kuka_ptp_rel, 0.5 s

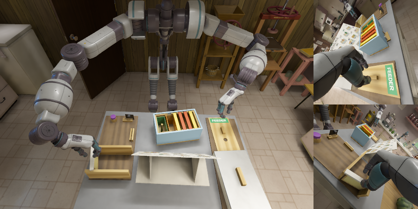R joints 103 43 -96 45 131 -83 -107, 835 -413 156, 9 2 -100, -20 98 0, 25, tips 22 35 153, 29 81 154, 6 81 154. L joints 25 72 -13 122 77 -55 -34, 568 363 151, 22 14 -97, -47 88 2, 31, tips 21 -32 153, 30 -84 155, 6 -84 154. Torso joints 503. Base. Camera 1238 -70 954, -68 0 -73, 1 100 0

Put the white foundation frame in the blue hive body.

R: PTP_REL {A1 -0.40, A2 -0.48, A3 0.18, A4 -1.24, A5 0.00, A6 -0.43, A7 -0.71}
L: PTP_REL {A1 0.18, A2 -0.13, A3 -0.12, A4 -0.06, A5 -0.06, A6 -0.14, A7 0.00}
L: GRIP(31.0)
